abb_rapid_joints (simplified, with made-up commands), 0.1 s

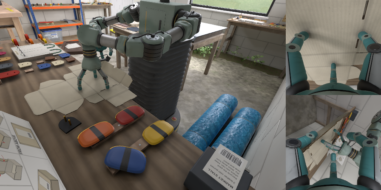R joints 48 60 -61 130 -108 37 167, 427 -85 882, 31 85 -42, 29 34 90, 83, tips 0 -54 147, 41 24 146, -41 24 146. L joints 81 11 -81 74 -138 115 139, 562 28 816, 0 0 -100, -44 90 0, 136, tips 0 76 146, 66 -38 146, -65 -37 147. Torso joints 263. Base. Camera 865 664 1242, -59 -55 -59, -71 70 6
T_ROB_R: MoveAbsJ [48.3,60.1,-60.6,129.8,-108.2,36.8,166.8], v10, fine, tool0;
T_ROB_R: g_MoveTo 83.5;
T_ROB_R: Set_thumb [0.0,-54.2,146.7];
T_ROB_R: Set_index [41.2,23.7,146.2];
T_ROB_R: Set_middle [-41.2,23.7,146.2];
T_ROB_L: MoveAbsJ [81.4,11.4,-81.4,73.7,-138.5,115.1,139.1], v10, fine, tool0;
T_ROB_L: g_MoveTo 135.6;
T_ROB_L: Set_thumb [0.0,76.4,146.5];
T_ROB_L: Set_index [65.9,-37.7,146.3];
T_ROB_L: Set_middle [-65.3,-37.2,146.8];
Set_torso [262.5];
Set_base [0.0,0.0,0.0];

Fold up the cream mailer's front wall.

T_ROB_R: MoveAbsJ [54.2,57.7,-61.4,124.1,-101.3,40.8,164.4], v300, fine, tool0;
T_ROB_R: g_MoveTo 68.5;
T_ROB_R: Set_thumb [0.0,-45.2,145.7];
T_ROB_R: Set_index [41.6,23.8,146.2];
T_ROB_R: Set_middle [-41.5,23.8,146.3];
T_ROB_L: MoveAbsJ [80.0,11.3,-81.6,72.9,-138.7,114.1,139.0], v80, fine, tool0;
T_ROB_L: g_MoveTo 136.5;
T_ROB_L: Set_thumb [0.0,74.2,147.4];
T_ROB_L: Set_index [66.2,-39.9,146.2];
T_ROB_L: Set_middle [-67.0,-39.9,146.3];
Set_torso [261.1];
Set_base [-0.1,0.0,0.0];
